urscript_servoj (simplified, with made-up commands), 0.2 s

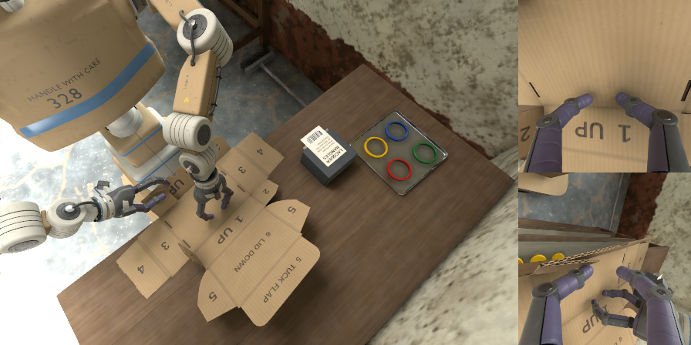R joints 94 39 -105 113 -33 6 69, 375 -52 897, 5 71 -70, -10 70 70, 30, tips 0 -23 146, 0 23 147. L joints 97 -3 -109 61 -59 7 67, 509 20 843, 21 -20 -96, 5 98 -19, 29, tips 0 22 145, 0 -23 146. Torso joints 446. Base. Camera 733 3 1585, -28 23 -93, 70 71 -3
right: servoj([1.6418, 0.6849, -1.8249, 1.9742, -0.5765, 0.1126, 1.2115])
right: rq_move(195)
right: set_thumb([0.000, -0.023, 0.146])
right: set_index([0.000, 0.023, 0.147])
left: servoj([1.6992, -0.0594, -1.9031, 1.0626, -1.0380, 0.1209, 1.1612])
left: rq_move(197)
left: set_thumb([0.000, 0.022, 0.145])
left: set_index([0.000, -0.023, 0.146])
set_torso([0.446])
set_base([0.000, 0.000, 0.0000])

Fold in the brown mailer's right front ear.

right: servoj([1.6453, 0.6856, -1.8235, 1.9669, -0.5793, 0.1221, 1.2101])
right: rq_move(193)
right: set_thumb([0.000, -0.024, 0.146])
left: servoj([1.6805, -0.0524, -1.9042, 1.0676, -1.0240, 0.1150, 1.1622])
left: rq_move(177)
left: set_thumb([0.000, 0.031, 0.148])
left: set_index([0.000, -0.023, 0.147])
set_base([0.000, 0.000, 0.0004])
